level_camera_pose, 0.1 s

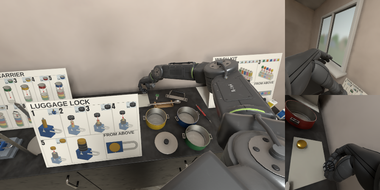R 12 571 590, 0 100 0, -83 0 55, 25, tips 13 20 104, 20 58 105, 5 58 105, -8 33 50, -18 33 45. L -456 -3 -27, -9 46 88, 94 34 -8, 81, tips 13 10 103, 18 -89 104, 3 -89 105, -11 -90 102, -24 -88 86. Base. Head -32 46. Camera 635, 0 72 69, 100 0 0
R503643398500600500417500555025t500500500i500500500m500500500r500500500l500500500 L386499243491546588594534492081t500500500i500500500m500500500r500500500l500500500 B500500500 E500500

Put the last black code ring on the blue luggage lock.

R503626397500600500430500572010t501511497i499493498m500494498r500501499l500501499
